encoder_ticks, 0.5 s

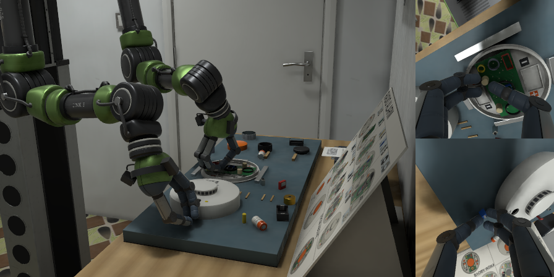R joints 16 -7 105 -15 -74 -93, 492 -305 49, 39 33 -86, -1 94 35, 1, tips 0 -11 145, 12 11 147, -12 4 145. L joints -39 13 83 -34 -100 -87, 460 -30 40, -7 -7 -99, 51 85 -10, 10, tips 0 14 129, 12 -15 131, -12 -11 129. Torso joints 761. Base. Camera 798 -1022 431, -33 90 -28, 94 33 -3
2227,1965,3246,1876,1201,985,1,0,-11,145,12,11,147,-12,4,145,1601,2192,2988,1659,909,1059,10,0,14,129,12,-15,131,-12,-11,129,761,0,0,2048

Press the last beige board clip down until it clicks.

2226,1964,3244,1874,1203,987,0,0,-6,144,12,3,144,-12,4,145,1566,2182,3019,1611,883,1074,11,0,15,130,12,-14,131,-12,-13,130,761,0,0,2048
